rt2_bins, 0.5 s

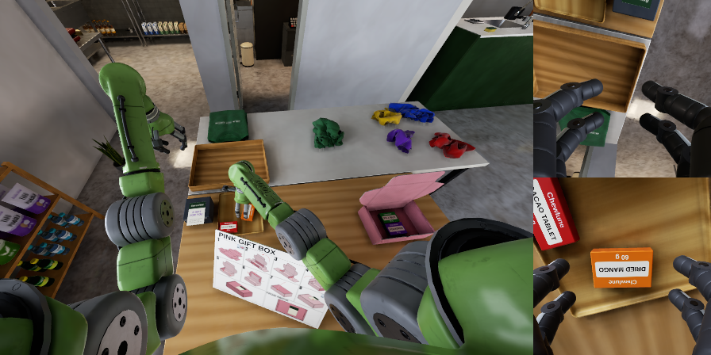R 512 45 886, 1 5 -100, 96 -27 -1, 97, tips 18 -57 147, 18 56 147, -18 56 147, -18 -57 147. L 614 263 1201, 24 0 -97, -17 98 -4, 36, tips 18 26 146, 18 -26 146, -18 -26 147, -18 26 146. Base. Camera 107 -8 1643, 59 -7 -80, -12 -99 0

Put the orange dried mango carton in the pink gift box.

0 127 123 88 128 128 128 58 128 128 128 128 128 128 128 128 128 128 128 128 128 128 128 128 128 128 183 128 128 128 128 128 128 128 128 128 128 128 128 128 128 128
